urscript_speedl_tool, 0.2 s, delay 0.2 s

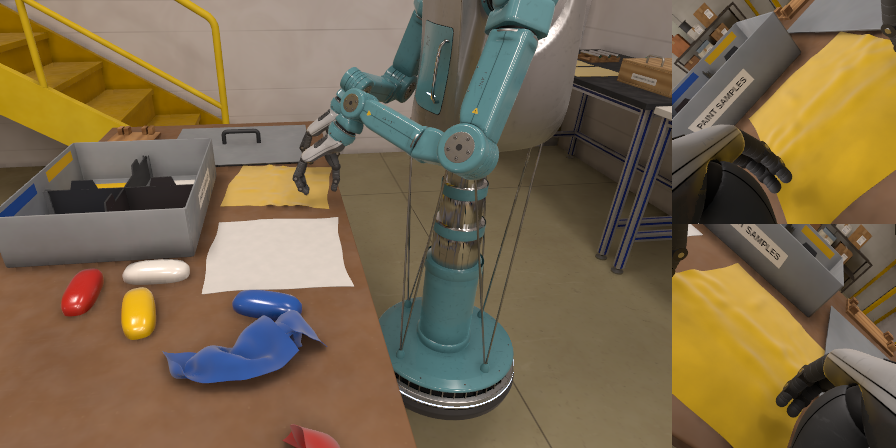R -37 467 1242, 6 100 0, -100 6 1, 52, tips 15 14 125, 21 80 125, 4 80 125. L -38 467 1047, 6 100 0, 100 -6 -1, 52, tips 15 -14 124, 21 -80 125, 4 -81 125. Base. Camera 510, 0 48 88, 100 0 0

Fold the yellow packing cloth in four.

speedl(in_tool([-0.002, 0.131, -0.011, -0.05, 0.00, 0.03]), a=5) # right
rq_move(118) # right
set_thumb([0.000, 0.000, 0.000]) # right
set_index([0.000, 0.000, 0.000]) # right
set_middle([0.000, 0.000, 0.000]) # right
speedl(in_tool([0.004, -0.136, -0.009, 0.05, -0.01, 0.03]), a=5) # left
rq_move(118) # left
set_thumb([0.000, 0.000, 0.000]) # left
set_index([0.000, 0.000, 0.000]) # left
set_middle([0.000, 0.000, 0.000]) # left
set_base([0.000, 0.000, 0.00])
